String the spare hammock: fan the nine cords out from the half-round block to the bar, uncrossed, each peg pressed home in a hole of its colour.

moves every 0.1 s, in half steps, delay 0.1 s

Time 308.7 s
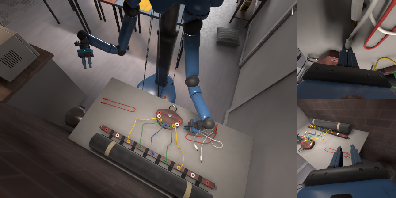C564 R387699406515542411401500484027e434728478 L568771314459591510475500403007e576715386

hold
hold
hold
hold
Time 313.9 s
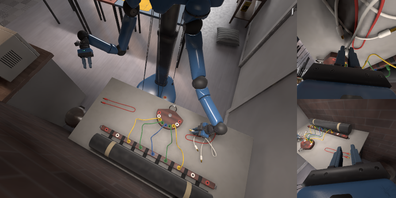C564 R387699406515542411401500484027e434728478 L582762304458590511464494407014e585702375

L533430469488486508500
L537422466488484508500
L540414463486482507500
L543406462483480508500
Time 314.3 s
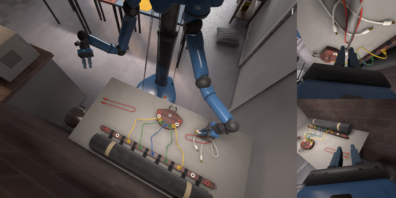C564 R387699406515542411401500484027e434728478 L589746298452588498475484404014e590699374

L545398461483478510500
L543394462482478512500
L540390463480476511500
L538388466480474511500
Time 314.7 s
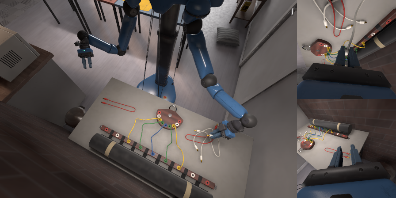C564 R387699406515542411401500484027e434728478 L599724289448583479492471405014e597693372

L532386470480474511500
L528382475480474511500
L522382479480474511500
L515380485478474510500
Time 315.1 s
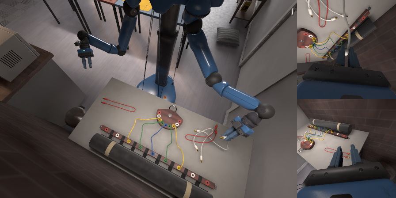C564 R387699406515542411401500484027e434728478 L606699282448574456514457411014e602689372

L509380489478474510500
L503380497480476511500
L499380502480476511500
L493380506480476511500
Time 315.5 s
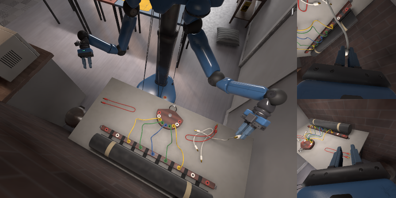C564 R387699406515542411401500484027e434728478 L609673280454561436534446423014e605686372

L487384510482478512500
L484392513482482512500
L484400513482484512500
L483410514484486513500
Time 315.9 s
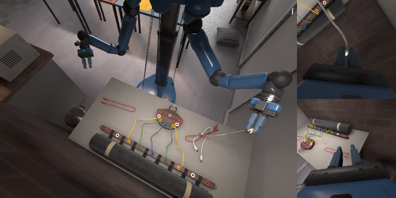C564 R387699406515542411401500484027e434728478 L606647282461547421551440439014e605683370

L482418516484486511500
L483426514488488508500
L484436513488490508500
L486446513491492507500
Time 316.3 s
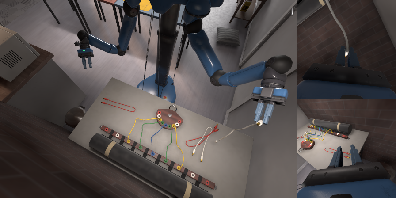C564 R387699406515542411401500484027e434728478 L603629285467535412562438452014e605679368

L488454512491492505500
L490464509494494504500
L491472507494496504500
L493480506
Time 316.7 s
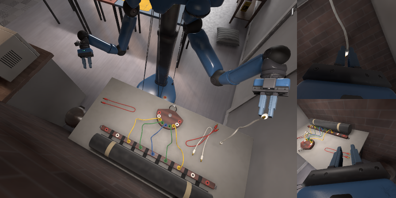C564 R387699406515542411401500484027e434728478 L600618287471528409567438460014e604676366

L497486503
L499492502500498500500
hold
hold
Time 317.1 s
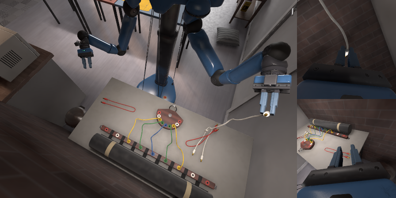C564 R387699406515542411401500484027e434728478 L599615288472526408569438462014e603675366

hold
hold
hold
hold
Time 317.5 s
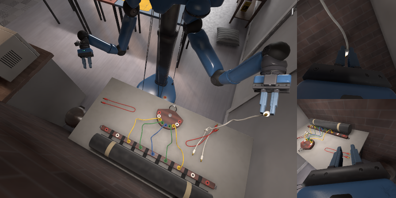C564 R387699406515542411401500484027e434728478 L599615288472526408569438462014e603675366

hold
hold
hold
hold
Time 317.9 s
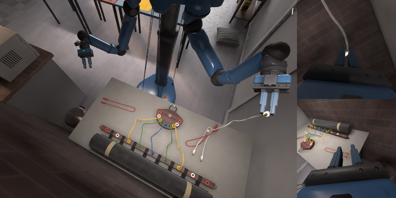C564 R387699406515542411401500484027e434728478 L599615288472526408569438462014e603675366

hold
hold
hold
hold
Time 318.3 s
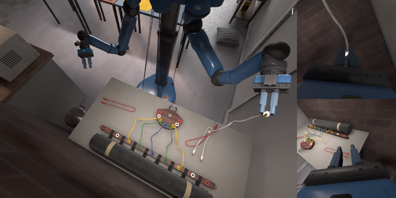C564 R387699406515542411401500484027e434728478 L599615288472526408569438462014e603675366

hold
hold
hold
hold
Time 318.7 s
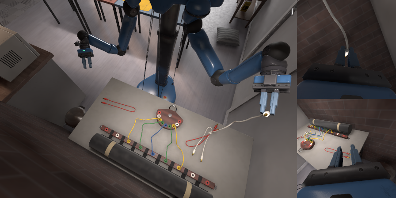C564 R387699406515542411401500484027e434728478 L599615288472526408569438462014e603675366

hold
hold
hold
hold
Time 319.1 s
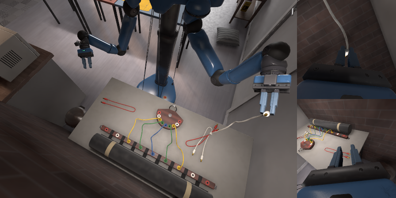C564 R387699406515542411401500484027e434728478 L599615288472526408569438462014e603675366

hold
hold
hold
hold
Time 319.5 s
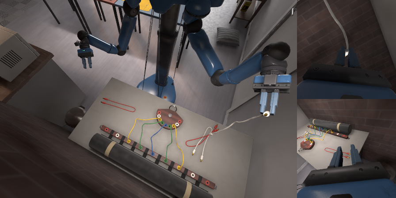C564 R387699406515542411401500484027e434728478 L599615288472526408569438462014e603675366

hold
hold
hold
hold
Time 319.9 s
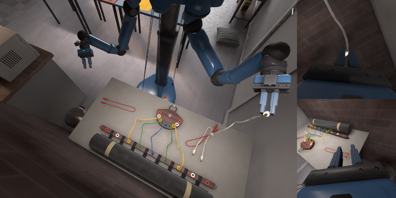C564 R387699406515542411401500484027e434728478 L599615288472526408569438462014e603675366

hold
hold
hold
hold
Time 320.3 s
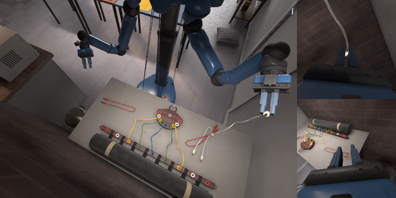C564 R387699406515542411401500484027e434728478 L599615288472526408569438462014e603675366

hold
hold
hold
hold
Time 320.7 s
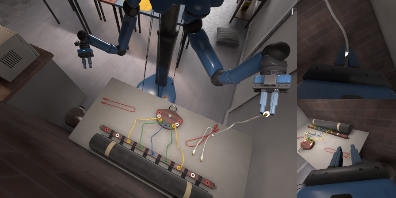C564 R387699406515542411401500484027e434728478 L599615288472526408569438462014e603675366

hold
hold
hold
hold
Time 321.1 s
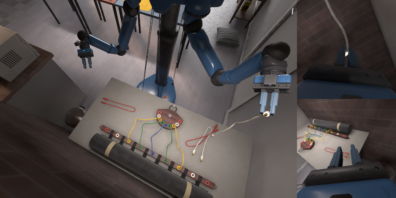C564 R387699406515542411401500484027e434728478 L599615288472526408569438462014e603675366

hold
hold
L493498501499502502500
L486498503500502504500
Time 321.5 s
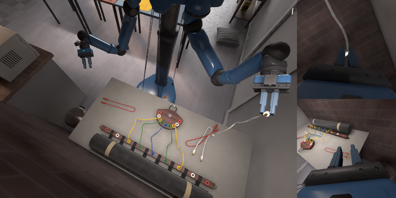C564 R387699406515542411401500484027e434728478 L599615288472526408569438462014e603675366

L476496505501502507500
L469494506501502507500
L461494509499504508500
L452492514498506510500
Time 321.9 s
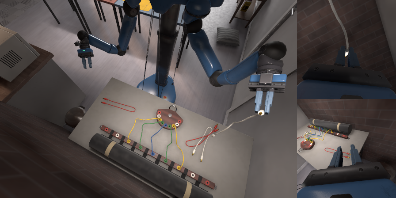C564 R387699406515542411401500484027e434728478 L593614289469525408571442460014e601676365

L443492517500508511500
L436490518501508513500
L425488522500510515500
L416488527500512515500
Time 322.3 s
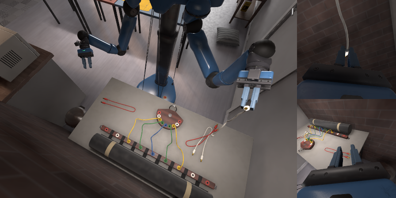C564 R387699406514542411401500484027e434728478 L580612293462521410574449457014e596677363

L409488530502514516500
L402486536502516516500
L393484541503518519500
L385484544503520519500
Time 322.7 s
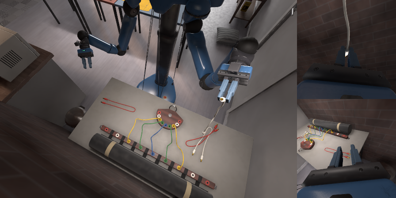C564 R387699406514542411401500484027e434728478 L559610300450517415575458448014e587679361

L383486550504522517500
L383488554505522518500
L383488559508524517500
L382490560508526517500
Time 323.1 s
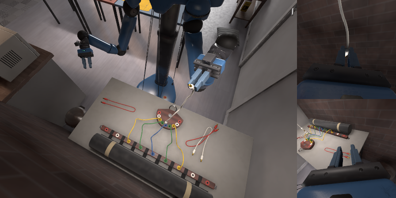C564 R387699406514542411401500484027e434728478 L533607311435512425570471435014e573680359

L385492564509526515500
L386494566512526514500
L389494570514526513500
L390496574517528512500
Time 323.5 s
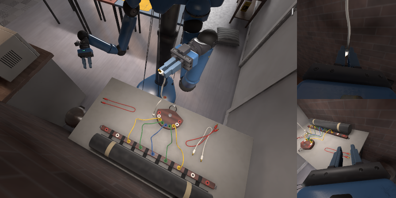C564 R387699406514542411401500484027e434728478 L507605326421509440559484421014e556680359

L391500577519528511500
L392504578522528509500
L396506579525528508500
L398510580527526507500
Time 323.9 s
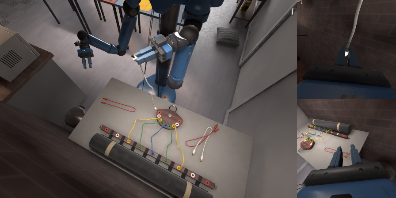C564 R387699406514542411401500484027e434728478 L483606343409510459541502409014e537679363

L402514580531526505500
L405516579532524503500
L409522574532522501500
L412532569533520499500
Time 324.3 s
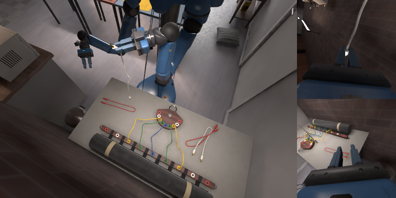C564 R387699406514542411401500484027e434728478 L461609360403515480523525406014e520680372

L417540562534516497500
L424548554535512495500
L433556543535510494500
L441564536535506494500
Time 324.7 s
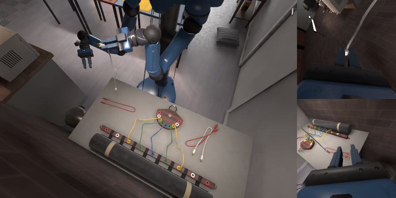C564 R387699406515542411401500484027e434728478 L443619373402521496514549414014e509685383

L454570526535502494500
L464576517536500492500
L478580506536496492500
L490582498534494491500
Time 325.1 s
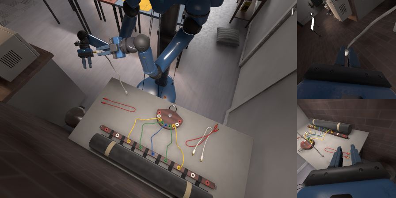C564 R387699406515542411401500484027e434728478 L433635378404526504517570430014e508694392

L505586489534490491500
L518586479532488492500
L534586471531486494500
L546584465530482496500
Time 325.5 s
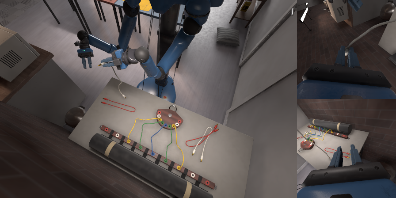C564 R387699406515542411401500484027e434728478 L434655375405532503526584452014e515706397

L559580464530482496500
L570576463532482496500
L579568462532482496500
L586562461531482498500
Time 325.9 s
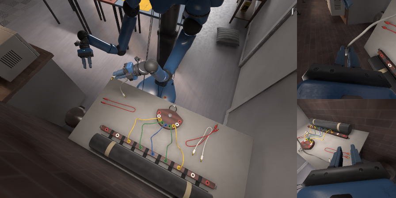C564 R387699406515542411401500484027e434728478 L448672367406534498533592478014e530718401

L593560462533482499500
L595560461535480500500
L595560461535480500500
L592560463536480498500
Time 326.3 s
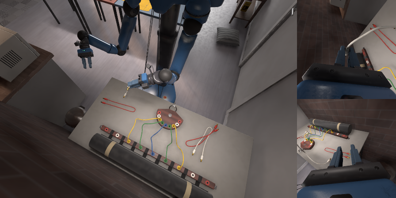C564 R387699406515542411401500484027e434728478 L469686358407535493535593507014e545726406

L588562464538480499500
L583564464540480502500
L578568466542480503500
L574572469543480501500
